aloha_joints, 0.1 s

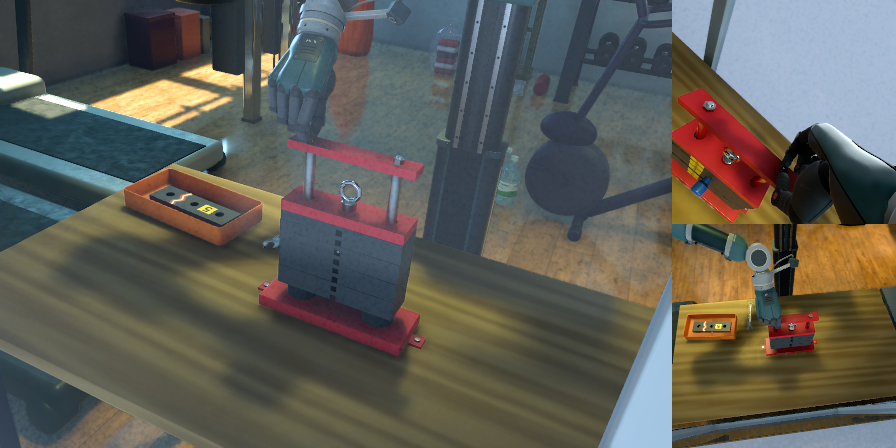R joints 96 52 -120 126 -142 59 -94, 479 -116 1077, 0 -1 -100, 99 14 -1, 1, tips 18 34 106, 19 58 108, 6 43 72, -10 40 63, -21 39 57. Torso joints 884. Base. Camera 1184 241 1395, -80 -35 -49, -44 90 7
[1.682, 0.905, -2.092, 2.203, -2.483, 1.037, -1.639, 0.01, 0.018, 0.034, 0.106, 0.019, 0.058, 0.108, 0.006, 0.043, 0.072, -0.010, 0.040, 0.063, -0.021, 0.039, 0.057, 0.884, 0.000, 0.000, 0.000]

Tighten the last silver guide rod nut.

[1.609, 0.781, -2.008, 2.191, -2.441, 1.389, -1.244, 0.00, 0.018, 0.040, 0.103, 0.020, 0.051, 0.104, 0.006, 0.043, 0.070, -0.010, 0.040, 0.060, -0.020, 0.039, 0.055, 0.884, 0.000, 0.000, 0.000]
